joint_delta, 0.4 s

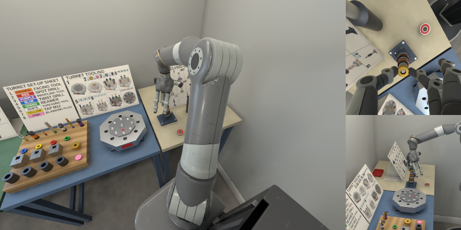R joints 57 27 38 94 -40 76 -159, 554 -255 1019, 0 0 -100, -56 83 0, 22, tips 0 -24 175, 30 97 176, 0 21 177, -30 98 175. Torso joints 714. Base. Head -37 46. Camera 4 108 1584, 55 -42 -72, -61 -80 0

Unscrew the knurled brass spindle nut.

R500497500500501502500499t500499500i500500500m500501500r500500500
